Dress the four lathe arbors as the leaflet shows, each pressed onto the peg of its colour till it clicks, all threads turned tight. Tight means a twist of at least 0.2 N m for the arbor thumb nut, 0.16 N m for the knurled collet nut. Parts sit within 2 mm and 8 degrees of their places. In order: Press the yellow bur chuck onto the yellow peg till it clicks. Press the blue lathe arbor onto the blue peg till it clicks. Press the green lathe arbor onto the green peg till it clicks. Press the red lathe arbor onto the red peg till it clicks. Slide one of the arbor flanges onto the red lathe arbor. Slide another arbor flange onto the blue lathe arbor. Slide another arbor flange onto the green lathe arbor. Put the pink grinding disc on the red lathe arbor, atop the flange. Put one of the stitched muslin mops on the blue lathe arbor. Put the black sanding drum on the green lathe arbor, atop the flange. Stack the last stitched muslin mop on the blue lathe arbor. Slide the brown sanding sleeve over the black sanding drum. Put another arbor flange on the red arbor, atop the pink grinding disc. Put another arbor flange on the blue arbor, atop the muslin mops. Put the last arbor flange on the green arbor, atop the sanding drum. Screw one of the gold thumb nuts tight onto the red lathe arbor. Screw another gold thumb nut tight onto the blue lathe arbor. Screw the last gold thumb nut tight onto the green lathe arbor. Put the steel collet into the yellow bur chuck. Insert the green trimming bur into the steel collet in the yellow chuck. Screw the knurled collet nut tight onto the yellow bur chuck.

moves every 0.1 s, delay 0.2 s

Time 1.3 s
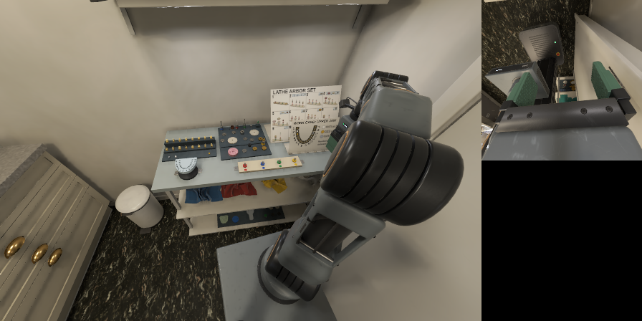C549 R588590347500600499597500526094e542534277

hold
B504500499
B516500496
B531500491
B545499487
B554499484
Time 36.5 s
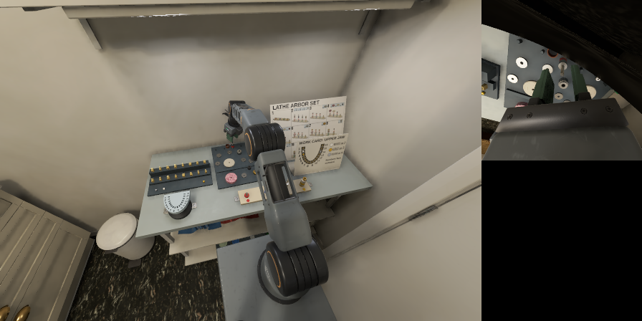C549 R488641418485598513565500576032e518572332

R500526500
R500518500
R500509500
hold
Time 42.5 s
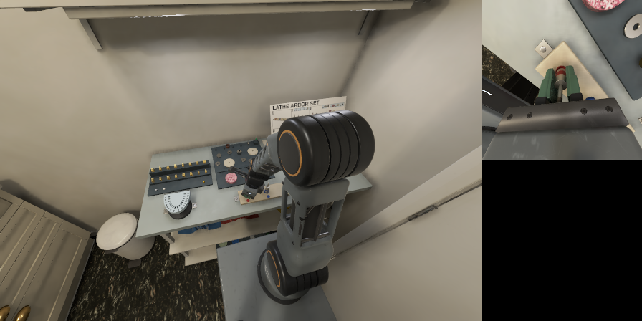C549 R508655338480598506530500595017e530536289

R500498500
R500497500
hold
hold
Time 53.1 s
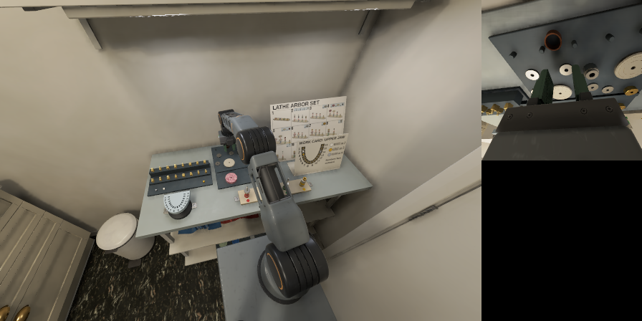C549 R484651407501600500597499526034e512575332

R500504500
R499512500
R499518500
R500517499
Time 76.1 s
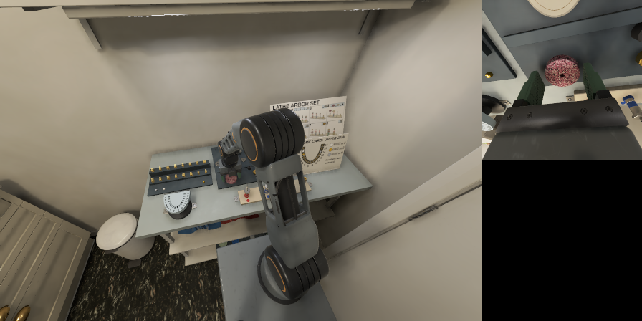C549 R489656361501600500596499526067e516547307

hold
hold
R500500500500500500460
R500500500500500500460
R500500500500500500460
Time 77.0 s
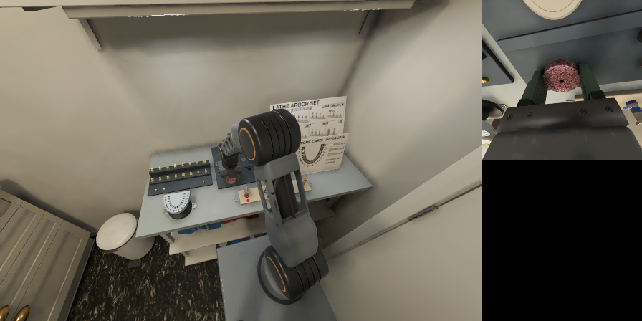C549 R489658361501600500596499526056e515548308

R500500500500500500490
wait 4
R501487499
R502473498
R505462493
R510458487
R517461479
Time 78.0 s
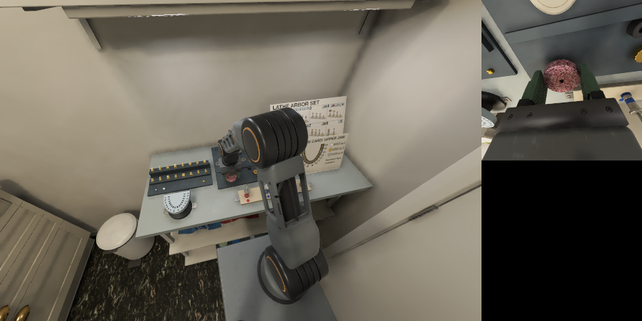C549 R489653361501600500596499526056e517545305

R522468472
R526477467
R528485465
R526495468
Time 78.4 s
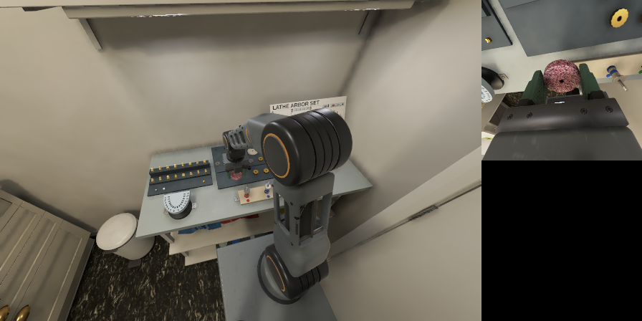C549 R497636351500600501596499526056e525537291

R521503473
R512506485
R505504495
R501502500
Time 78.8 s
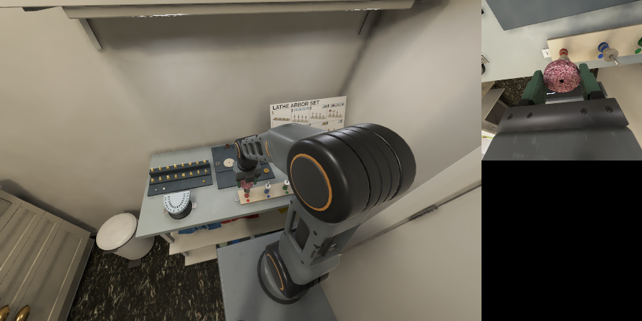C549 R508634339500600501596499526056e532533277

hold
hold
R500504499
R500507499
R500508500
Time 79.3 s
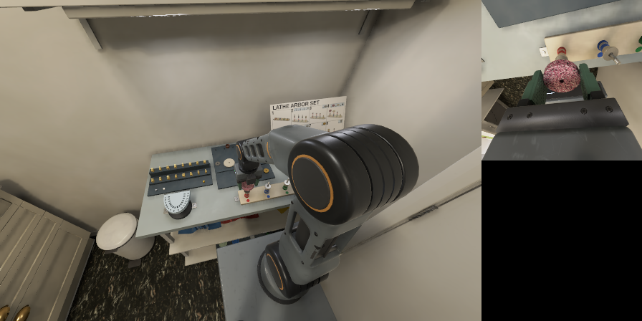C549 R508635338501600500596499526056e532533276

R500507500
hold
hold
hold
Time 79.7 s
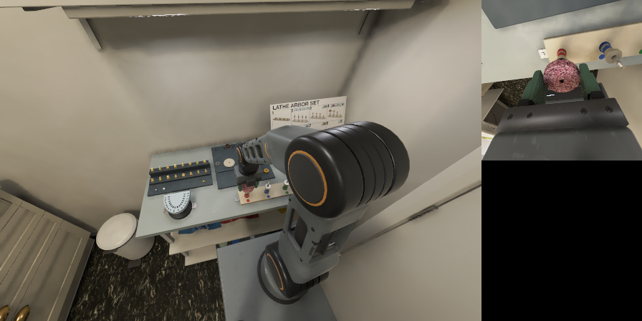C549 R508638338501600500596499526056e531534278

R500508500
R500516500
R500517500
R500513500500500500511
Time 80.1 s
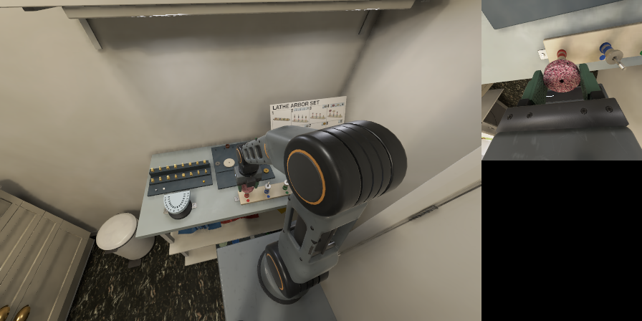C549 R508640338501600500596499526056e531534279

R501507499
hold
R500501500
hold
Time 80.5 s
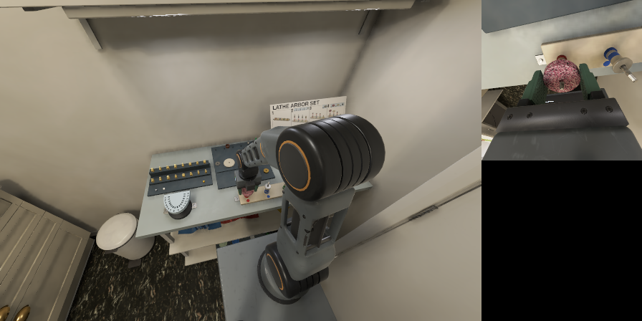C549 R508645338501600500596499526056e529535283

hold
hold
hold
R500486500
R501474503
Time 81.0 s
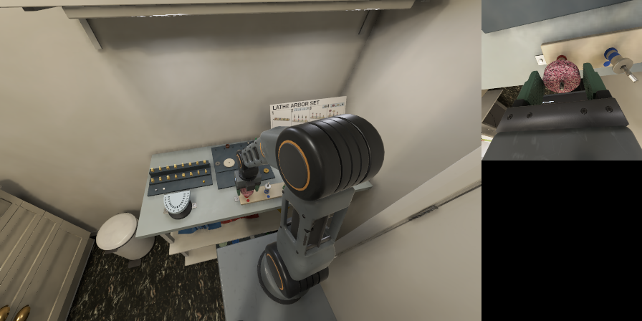C549 R508646338501600500596499526067e529535284

R503479520
R506493540
R507504551
R507507551
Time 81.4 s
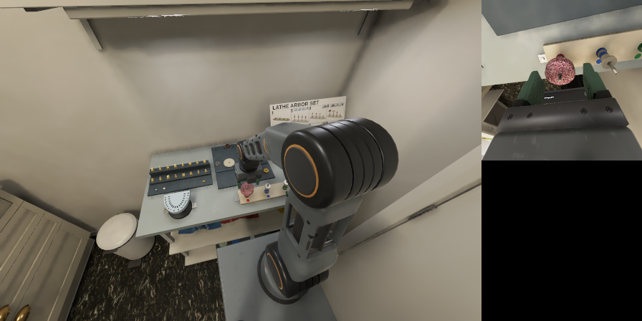C549 R509638344501600500596499526067e530534281

R507507551
R507507552
R508508552
R508508552
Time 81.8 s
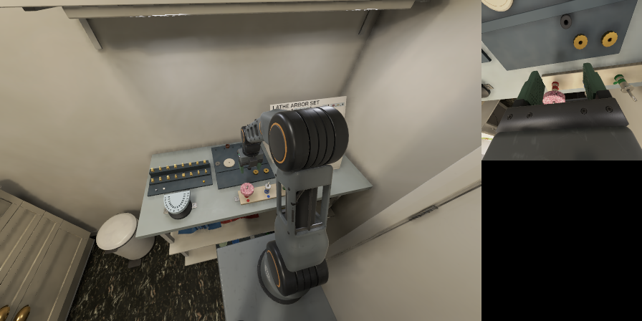C549 R511640365501600499596499526067e528540298

R507508552
R507508552
R507508552
R507509551
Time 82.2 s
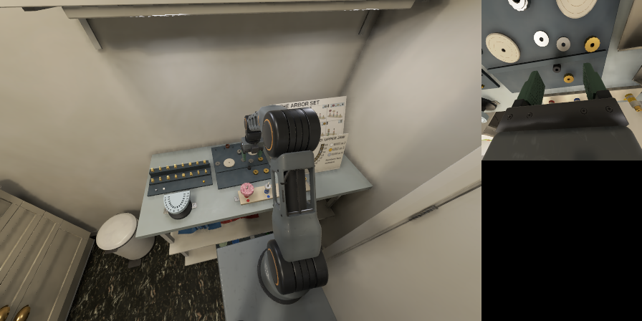C549 R514643388501600499597499526067e527549314

R506514541
R504519530
R502515516
R500508506
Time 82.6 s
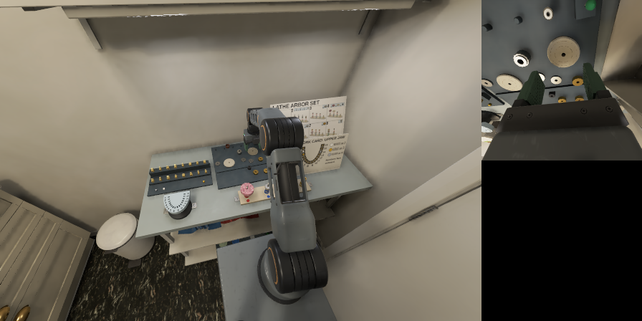C549 R517647405501600499597499526067e527564329

hold
hold
hold
hold
R500509499
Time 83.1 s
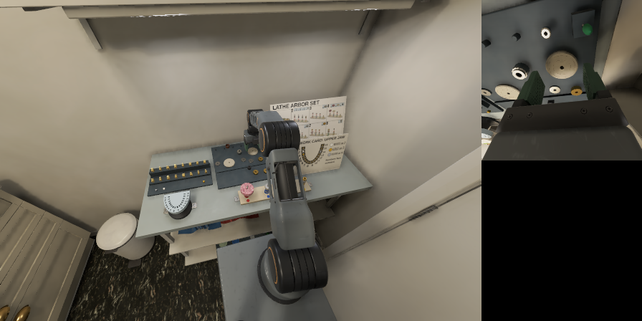C549 R517651410501600500597499526067e527569332

R500517499
R500519500
R500514500
R500507500
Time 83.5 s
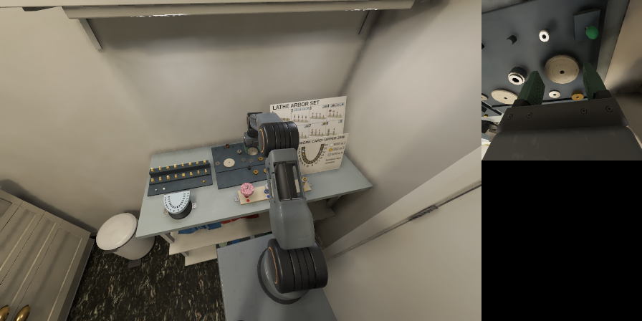C549 R517656409501600500597499526067e527570333

hold
hold
R500500500500500500460
R500500500500500500460
R500500500500500500460
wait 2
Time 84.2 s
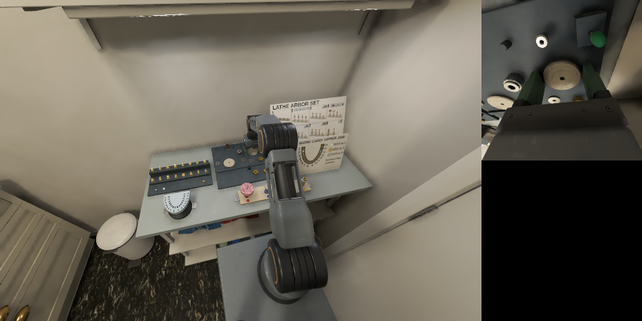C549 R517659409501600500597499526067e527572334

R500500500500500500460
R500500500500500500490
R500500500500500500490
R500500500500500500490
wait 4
R500488498
R501475493
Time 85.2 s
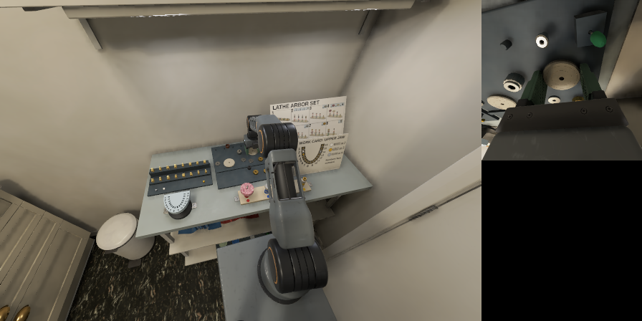C549 R517659409501600500597499526058e527572334

R504469480
R507472467
R508478459
R509483455
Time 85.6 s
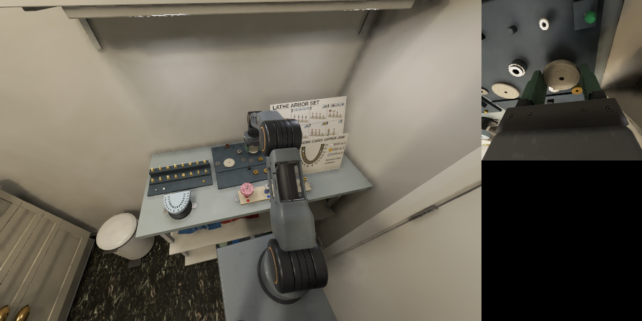C549 R518651405501600500597499526058e528565330

R510486453
R510487452
R510488452
R509488453
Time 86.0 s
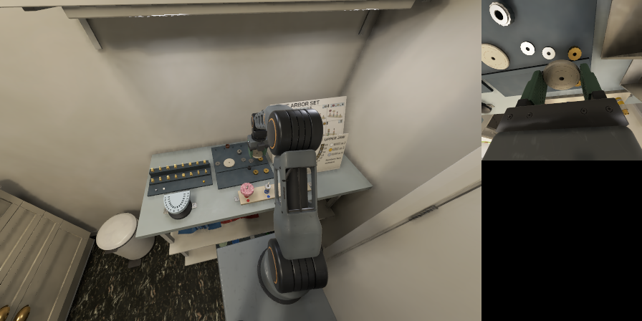C549 R522643387501600501596499526058e530550315

R509487453
R510487452
R510488452
R510490453
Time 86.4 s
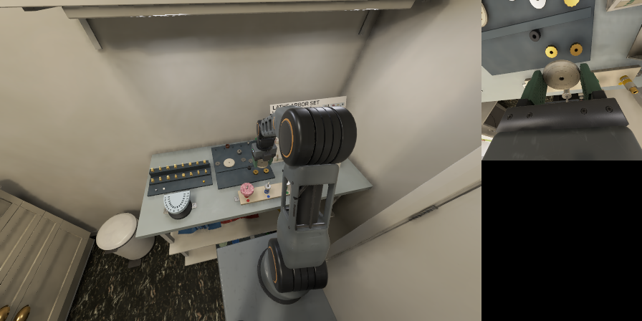C549 R526637367501600501596499526058e533539298

R508497460
R506504468
R504507482
R502505493
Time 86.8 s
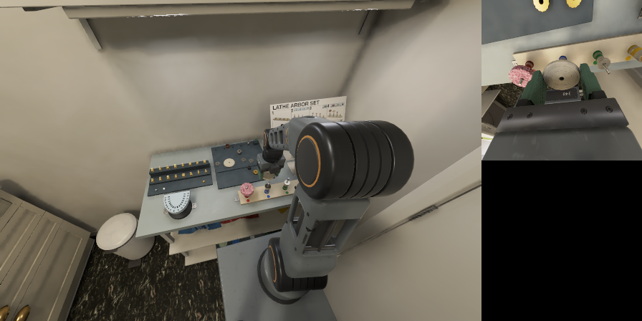C549 R530634350501600501596499526058e535534280

R500503499
hold
R500500500
hold
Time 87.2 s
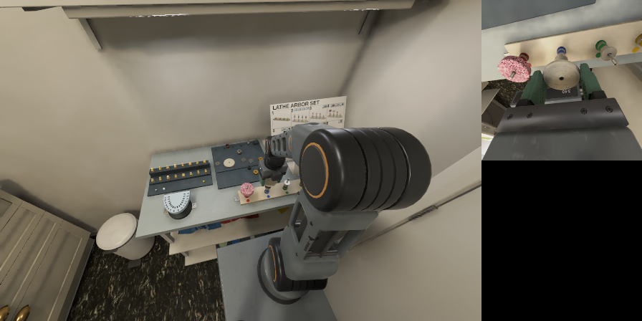C549 R531636343501600500596499526058e535533277

hold
R500503501
R501507501
R501509500
R500507500
R500504500
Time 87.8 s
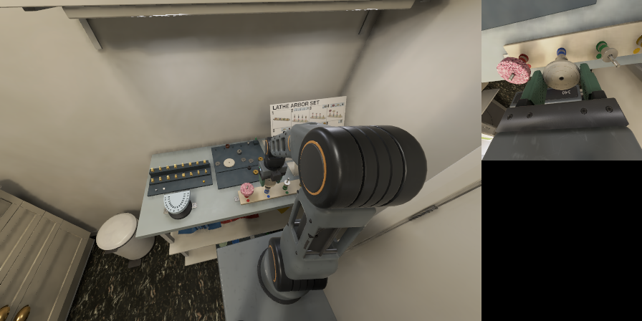C549 R531638343501600500596499526058e535534279

R500503500
hold
hold
R500508500
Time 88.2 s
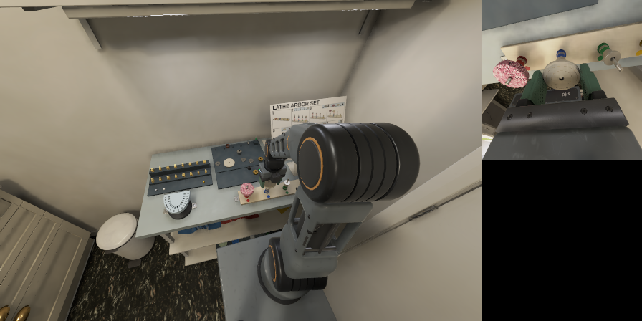C549 R531640343501600500596499526058e535534280

R500516500
R500517500
R500513500500500500510
R500507500
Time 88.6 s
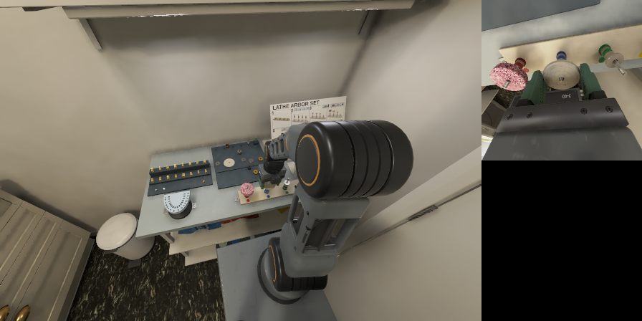C549 R531643343501600500596499526058e535534283

hold
hold
hold
hold
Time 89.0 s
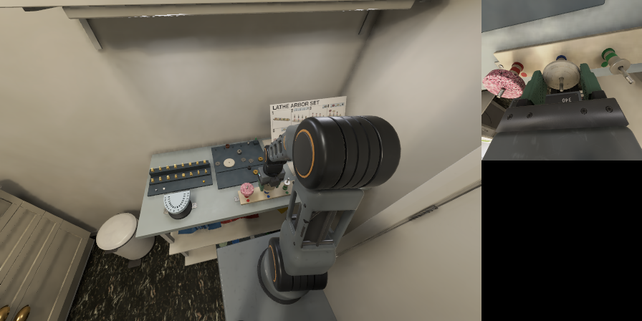C549 R531646343501600500596499526058e535535286

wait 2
R500484500
R500468501
R497457506
R493459514500500500460
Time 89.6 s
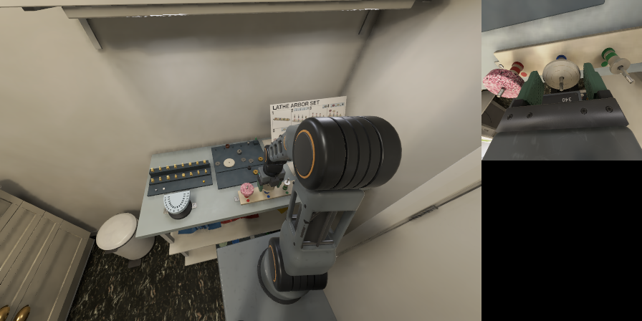C549 R531646343501600500596499526068e535535284

R485482527
R479509538
R476525544
R476527544
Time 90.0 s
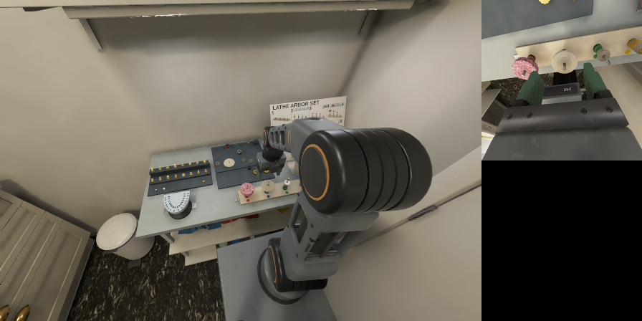C549 R528630349501600501596499526068e534534279

R476526543
R477527542
R481530535
R487530524
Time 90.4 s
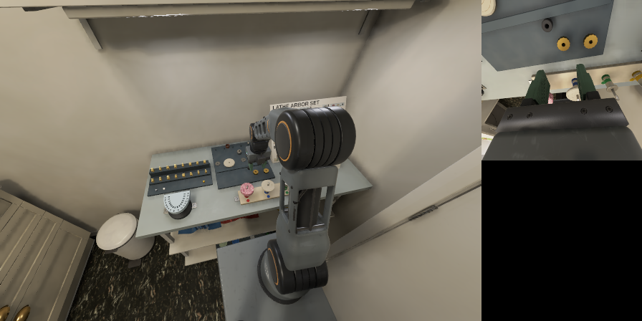C549 R518640367501600500597499526043e530541301

R493521513
R498510504
hold
hold
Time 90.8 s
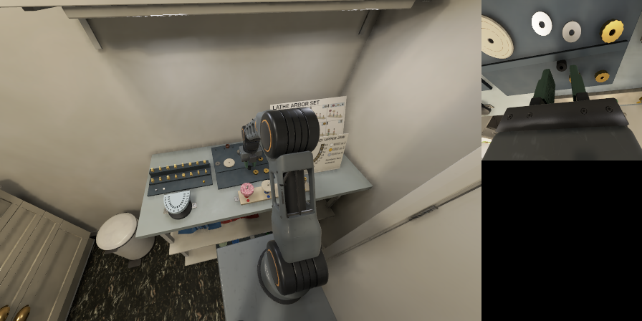C549 R512651378501600499596499526028e526549313

R500500501
hold
hold
hold
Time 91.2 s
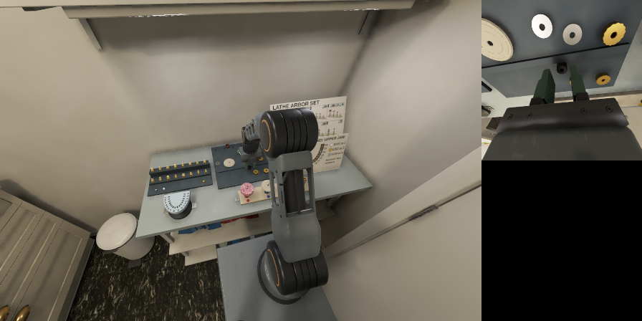C549 R511652378501600500596499526028e526549314

R500507500
R500513500
R500514500
R500510500
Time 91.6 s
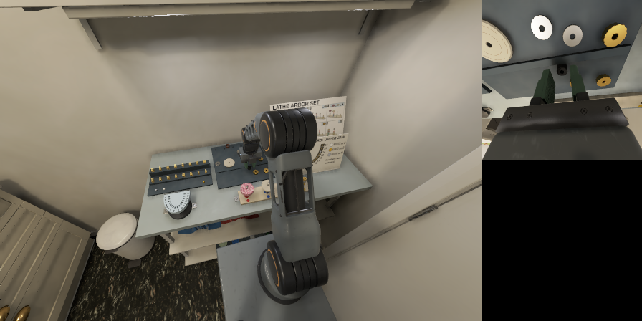C549 R511654378501600500596499526028e525550315

hold
R500502500
hold
R500500500500500500472
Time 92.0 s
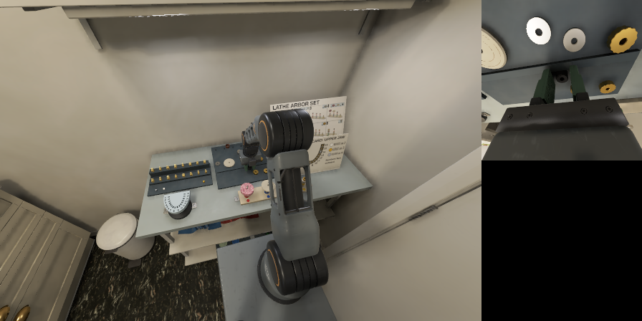C549 R511657378501600500596499526028e525552317

hold
hold
hold
hold
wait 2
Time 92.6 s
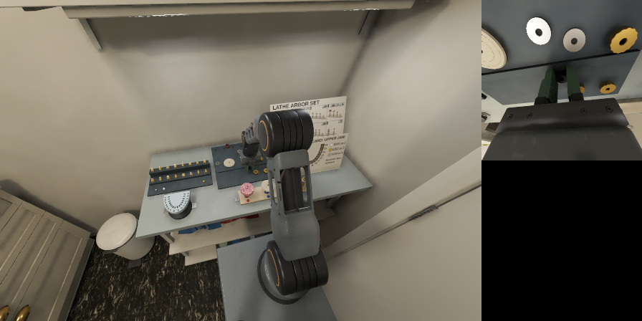C549 R511657378501600500596499526018e525552317

hold
R504487497
R510474493
R522471484
R532476476
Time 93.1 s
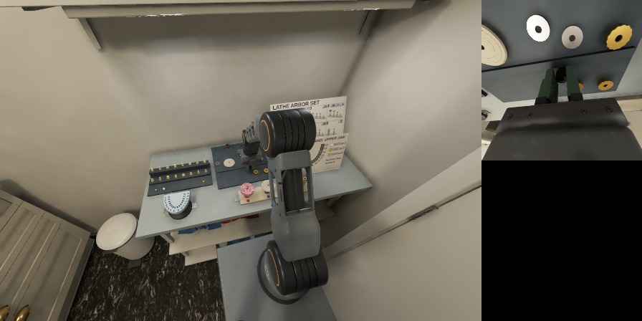C549 R513654377501600500596499526018e526550315

R538478471
R540478470
R540479470
R540479470
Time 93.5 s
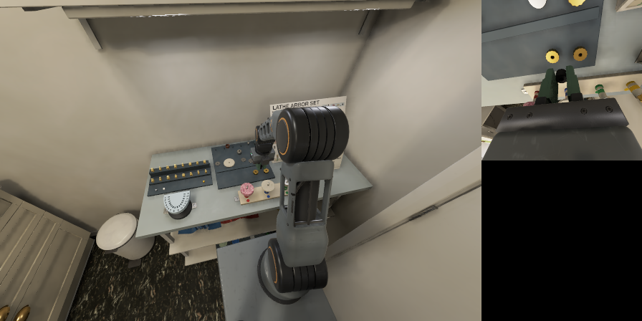C549 R526643368500600501596499526018e532542303

R540479470
R539481471
R534491475
R526501481
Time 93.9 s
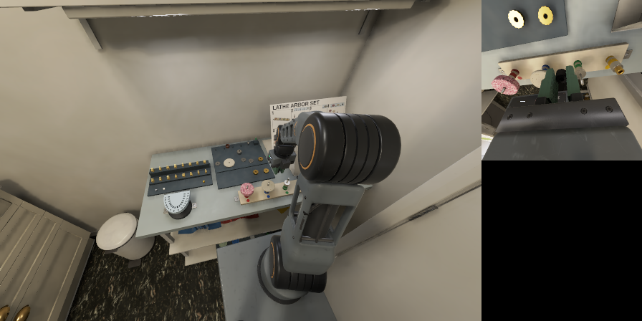C549 R544634355500600501596500526018e537536288

R515505490
R505504496
R501503499
hold
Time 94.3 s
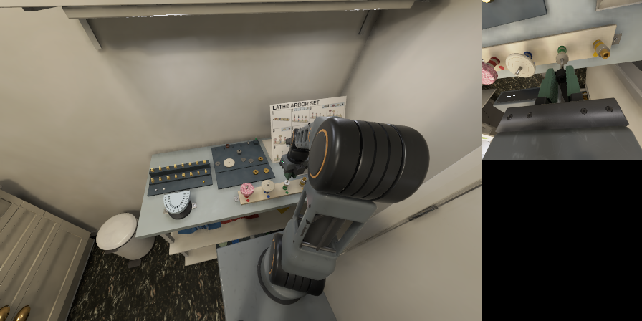C549 R553634349501600500596499526018e539534282

hold
hold
R500503501
R500507501
R500508501
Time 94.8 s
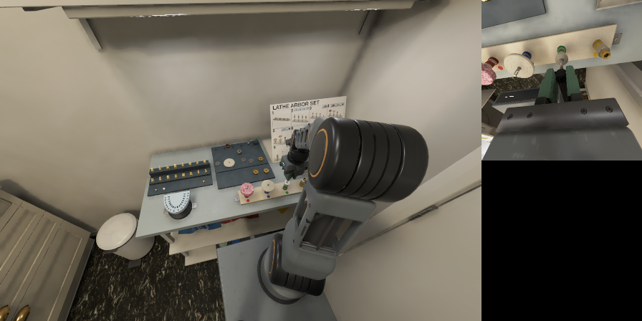C549 R553635349501600500596499526018e539534282

R500507500
hold
hold
hold
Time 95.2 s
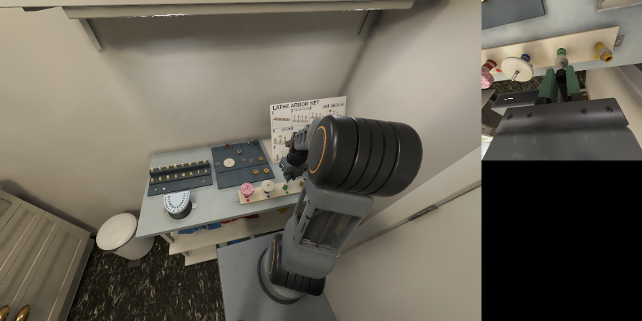C549 R553637349501600500596499526018e539535284

hold
R500508500
R500516500
R500518500
R500513500500500500510
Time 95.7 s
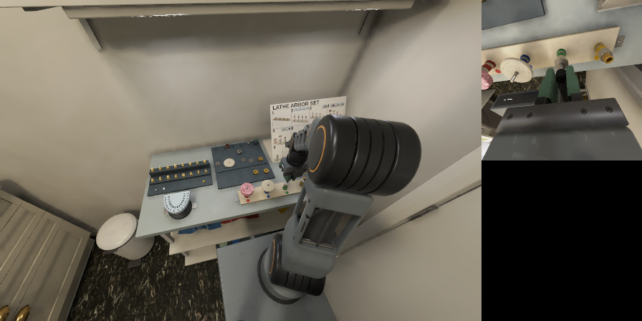C549 R553639349501600500596499526018e540535285

R500507500
hold
hold
hold
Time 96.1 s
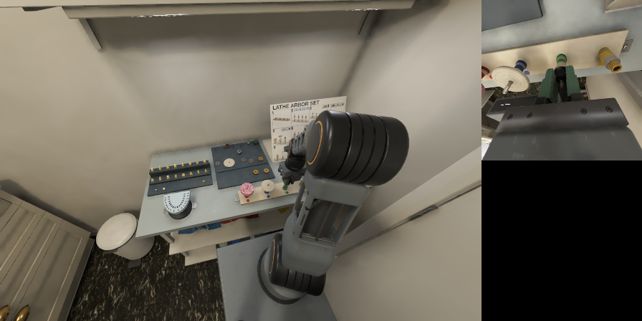C549 R553644349501600500596499526018e540536289

hold
hold
hold
R500485500
R498471501
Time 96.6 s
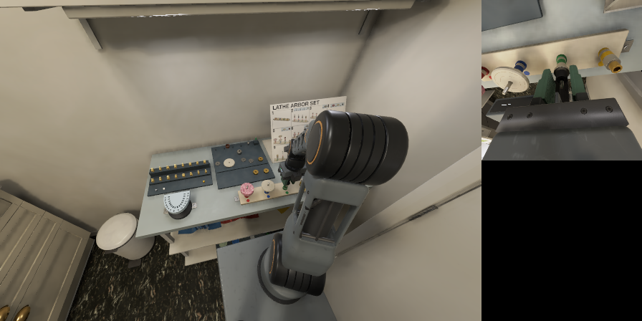C549 R553645349501600500596499526028e540536289

R489466506500501500500
R478472513500502500540
R466488520500503500500
R459503524500503501500
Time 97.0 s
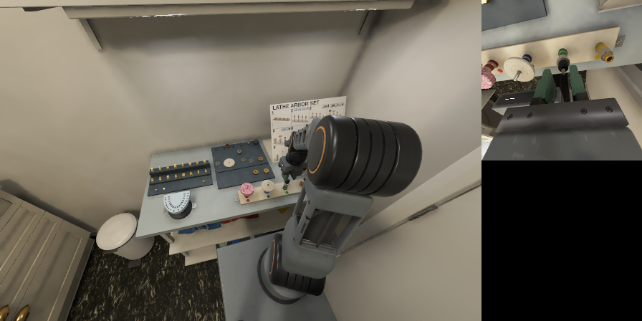C549 R552637349501600500597499526028e539535284

R456511526500504501500
R455513527500504500500
R455513526500504500500
R455513526500504501500
